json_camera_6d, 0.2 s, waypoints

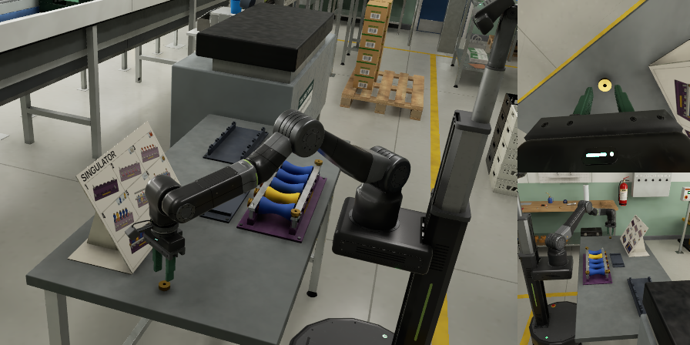R -241 250 1378, -9 89 44, -70 -37 61, 40. Base. Camera 916, 9 -89 -44
{"arm": {"position": [-0.241, 0.250, 1.378], "rotation": [-0.713, 0.251, -0.655, -0.696, -0.373, 0.614], "gripper": 0.040}, "base": [0.000, 0.000, 0.000]}

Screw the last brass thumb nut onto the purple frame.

{"arm": {"position": [-0.240, 0.252, 1.380], "rotation": [-0.716, 0.247, -0.652, -0.691, -0.377, 0.616], "gripper": 0.040}, "base": [0.000, 0.000, 0.000]}
